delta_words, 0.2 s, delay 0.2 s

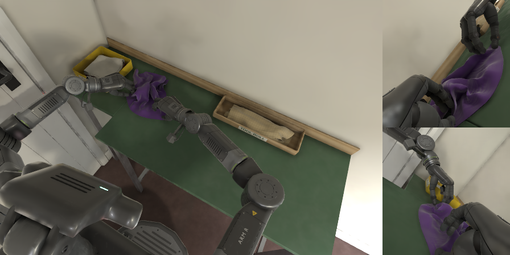R -98 750 529, -37 85 36, -62 -52 59, 29, tips 15 25 123, 23 70 125, 6 70 125, -10 40 66, -21 39 59. L -240 755 633, 39 88 29, -84 46 -28, 12, tips 14 -34 124, 23 -61 126, 6 -60 125, -10 -41 65, -21 -40 58. Base. Camera 775, 3 85 52, 100 -4 0

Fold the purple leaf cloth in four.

R right 11 down 2 near 18 ccw 1 open 6t500493502i500500500m500500500r500500500l500500500 L left 1 near 17 tipnear 2 cw 9 tipright 1 open 2t500502500i500500500m500499500r500500500l500500500 B500500500
